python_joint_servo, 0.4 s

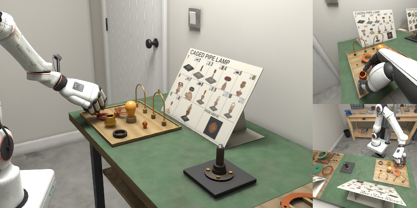R joints -81 2 129 -86 50 151, 290 517 46, 15 59 -80, 97 -25 0, 20, tips 21 37 176, 22 96 178, 9 62 105, -14 57 94, -30 56 85. Torso joints 364. Camera 477 -853 554, 5 94 -35, 100 -6 -1
arm.servo_j([-1.419, 0.042, 2.255, -1.501, 0.865, 2.630])
arm.gripper.move(0.020)
arm.move_thumb(0.021, 0.037, 0.176)
arm.move_index(0.022, 0.096, 0.178)
arm.move_middle(0.009, 0.062, 0.105)
arm.move_ring(-0.014, 0.057, 0.094)
arm.move_little(-0.030, 0.056, 0.085)
torso.move(0.364)

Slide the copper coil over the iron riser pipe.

arm.gripper.move(0.011)
arm.move_thumb(0.021, 0.044, 0.176)
arm.move_index(0.022, 0.089, 0.178)
